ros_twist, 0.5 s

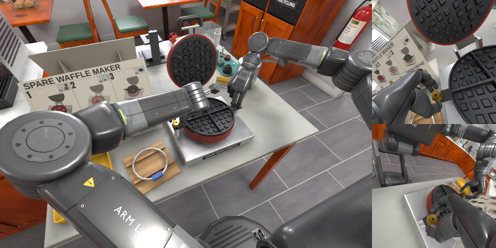R 531 -144 902, 0 -1 -100, -54 84 -1, 31, tips 16 23 124, 24 71 126, 6 69 125, -10 42 57, -22 41 52. L 531 134 902, 0 0 -100, -97 -26 0, 31, tips 15 -23 125, 24 -69 125, 5 -69 125, -10 -42 58, -22 -41 52. Base. Camera 133 266 1394, 59 -25 -77, -39 -92 0

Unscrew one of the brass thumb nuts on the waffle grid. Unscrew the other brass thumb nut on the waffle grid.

right_twist: {linear: {x: 0.001, y: 0.001, z: 0.002}, angular: {x: 0.00, y: 0.00, z: -1.59}}
right_gripper: {position: 0.034}
right_thumb: {thumb_x: -0.002, thumb_y: 0.002, thumb_z: 0.000}
right_index: {index_x: 0.000, index_y: -0.002, index_z: 0.000}
right_middle: {middle_x: 0.000, middle_y: 0.000, middle_z: 0.000}
right_ring: {ring_x: 0.000, ring_y: 0.002, ring_z: 0.013}
right_little: {little_x: 0.001, little_y: -0.003, little_z: 0.010}
left_twist: {linear: {x: -0.001, y: 0.001, z: -0.001}, angular: {x: 0.00, y: 0.00, z: -1.57}}
left_gripper: {position: 0.032}
left_thumb: {thumb_x: 0.000, thumb_y: -0.003, thumb_z: 0.000}
left_index: {index_x: 0.000, index_y: 0.000, index_z: 0.000}
left_middle: {middle_x: 0.002, middle_y: 0.000, middle_z: 0.000}
left_ring: {ring_x: 0.001, ring_y: 0.006, ring_z: 0.012}
left_little: {little_x: 0.001, little_y: 0.001, little_z: 0.009}
cmd_vel: {linear: {x: 0.000, y: 0.000}, angular: {z: 0.000}}
